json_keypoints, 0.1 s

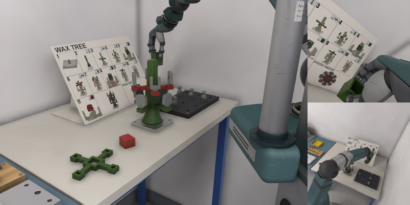R 610 368 1011, 1 1 -100, 84 54 1, 32, tips 15 23 124, 21 70 125, 4 70 126. Base. Camera -572 439 1220, 94 -5 -34, -5 -100 1
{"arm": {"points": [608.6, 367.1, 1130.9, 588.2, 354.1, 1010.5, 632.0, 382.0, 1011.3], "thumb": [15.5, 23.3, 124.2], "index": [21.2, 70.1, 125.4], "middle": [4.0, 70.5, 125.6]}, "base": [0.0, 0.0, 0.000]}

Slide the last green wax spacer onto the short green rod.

{"arm": {"points": [536.6, 389.8, 1191.8, 522.1, 379.5, 1071.6, 551.8, 402.2, 1071.9], "thumb": [16.1, 31.0, 122.8], "index": [21.0, 64.4, 124.4], "middle": [4.0, 67.9, 125.0]}}
